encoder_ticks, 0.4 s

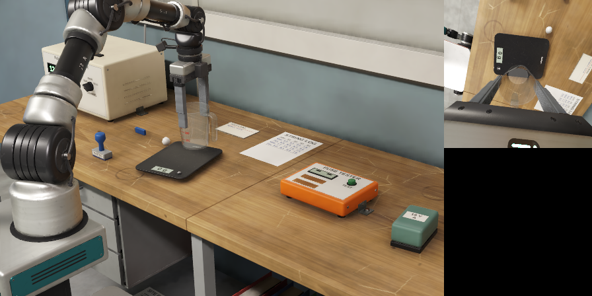R joints -28 48 -18 65 14 69 89, 614 194 1033, 0 0 -100, 98 20 0, 90. Torso joints 250. Camera -663 -1210 1747, 64 66 -39, 70 -71 -4
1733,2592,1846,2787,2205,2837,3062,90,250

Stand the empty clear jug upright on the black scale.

1708,2657,1852,2716,2216,2838,3118,85,250
